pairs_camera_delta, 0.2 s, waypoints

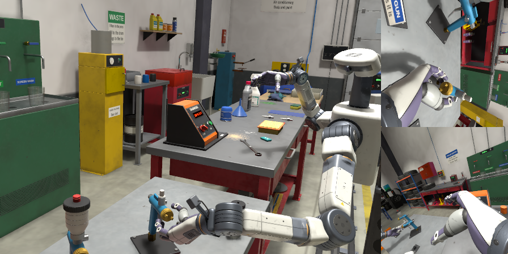R 339 -188 1633, -48 58 -66, -87 -43 26, 96, tips 15 -12 123, 21 106 124, 4 106 125, -13 107 122, -28 104 102. L -66 257 1051, -45 -24 86, 62 -78 11, 46, tips 15 -16 124, 24 -77 125, 6 -77 126, -10 -40 66, -21 -40 59. Base. Camera 654, 5 -97 -24

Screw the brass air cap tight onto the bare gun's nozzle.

R: position x=+0 y=+0 z=+0 | L: position x=-1 y=+0 z=+0 rotation rx=+12.0 ry=+6.0 rz=-22.2 thumb thumb_x=+0 thumb_y=+0 thumb_z=+0 index index_x=+0 index_y=+0 index_z=+0 middle middle_x=+0 middle_y=+0 middle_z=+0 ring ring_x=+0 ring_y=+0 ring_z=+0 little little_x=+0 little_y=+1 little_z=+1 | base forward=+0 left=+0 turn_left=+0.0
